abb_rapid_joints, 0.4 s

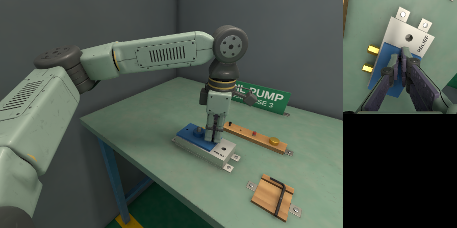R joints -22 98 79 108 78 98 12, 618 -250 66, 0 0 -100, -99 17 0, 4. Torso joints 618. Camera 221 -183 373, 85 12 -52, 13 -99 -1
MoveAbsJ [-22.5,98.3,78.7,108.3,78.5,97.9,12.0], vmax, fine, tool0;
g_MoveTo 4.2;
Set_torso [618.0];

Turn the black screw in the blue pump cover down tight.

MoveAbsJ [-22.1,97.8,78.6,108.4,79.0,98.3,61.8], vmax, fine, tool0;
g_MoveTo 0.0;
Set_torso [619.0];
